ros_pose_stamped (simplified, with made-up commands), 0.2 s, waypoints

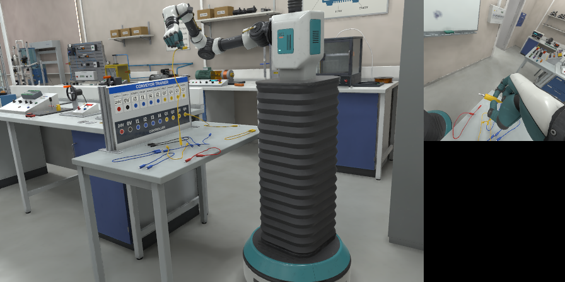R 403 -340 1267, -14 32 -94, 86 51 5, 0, tips 18 36 106, 19 56 108, 7 45 63, -10 43 56, -22 42 51. Base. Camera 1481 953 1256, -67 -70 -25, -71 70 -6
pose: {position: {x: 0.4029, y: -0.3395, z: 1.2669}, orientation: {x: -0.480, y: -0.859, z: -0.110, w: 0.141}}
gripper: {position: 0.0000}
thumb: {thumb_x: 0.0183, thumb_y: 0.0357, thumb_z: 0.1063}
index: {index_x: 0.0185, index_y: 0.0564, index_z: 0.1076}
middle: {middle_x: 0.0067, middle_y: 0.0451, middle_z: 0.0626}
ring: {ring_x: -0.0102, ring_y: 0.0430, ring_z: 0.0560}
little: {little_x: -0.0220, little_y: 0.0419, little_z: 0.0511}
base: {forward: 0.0000, left: 0.0000, turn_left: 0.000}

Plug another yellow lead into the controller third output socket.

pose: {position: {x: 0.4030, y: -0.3396, z: 1.2668}, orientation: {x: -0.480, y: -0.859, z: -0.110, w: 0.141}}
thumb: {thumb_x: 0.0192, thumb_y: 0.0477, thumb_z: 0.0994}
index: {index_x: 0.0216, index_y: 0.0445, index_z: 0.1007}
middle: {middle_x: 0.0067, middle_y: 0.0451, middle_z: 0.0625}
ring: {ring_x: -0.0108, ring_y: 0.0426, ring_z: 0.0555}
little: {little_x: -0.0216, little_y: 0.0419, little_z: 0.0510}
base: {forward: 0.0001, left: 0.0000, turn_left: 0.000}
